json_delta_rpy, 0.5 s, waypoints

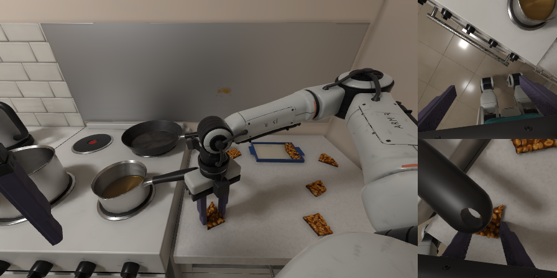R 355 -245 20, 0 0 -100, -16 -99 0, 50. L 361 95 229, 0 0 -100, 0 -100 0, 128. Base. Head -39 32. Camera 140 -57 445, 66 -54 -53, -63 -78 0

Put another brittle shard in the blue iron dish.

{"right": {"position": {"x": 4.4, "y": -42.2, "z": 30.0}, "grip": 0.37}, "left": {"position": {"x": -0.8, "y": 0.5, "z": -0.5}}, "base": {"forward": -0.1, "left": 0.0, "turn_left": 0.0}}
